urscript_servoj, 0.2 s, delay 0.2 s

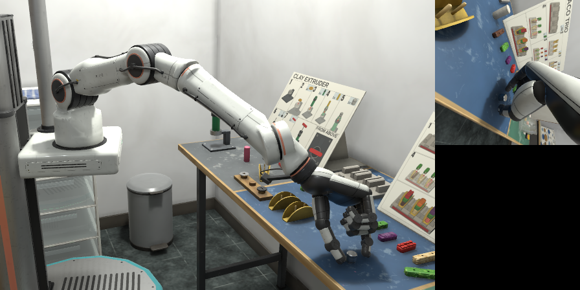R joints 47 66 48 36 28 -112, 711 -640 25, 12 -57 -81, 98 21 0, 26, tips 21 33 177, 22 100 178, 9 62 105, -14 57 93, -30 55 85. Torso joints 466. Base. Camera 278 -1434 549, 15 94 -32, 99 -16 1
servoj([0.8290, 1.1482, 0.8459, 0.6239, 0.4927, -1.9584])
rq_move(206)
set_thumb([0.021, 0.033, 0.177])
set_index([0.022, 0.100, 0.178])
set_middle([0.009, 0.062, 0.105])
set_ring([-0.014, 0.057, 0.093])
set_little([-0.030, 0.055, 0.085])
set_torso([0.466])
set_base([0.000, 0.000, 0.0000])

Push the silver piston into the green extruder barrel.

servoj([0.8290, 1.1487, 0.8453, 0.6263, 0.4930, -1.9605])
rq_move(220)
set_thumb([0.021, 0.039, 0.177])
set_index([0.021, 0.096, 0.178])
set_middle([0.008, 0.062, 0.105])
set_base([0.000, 0.000, -0.0004])
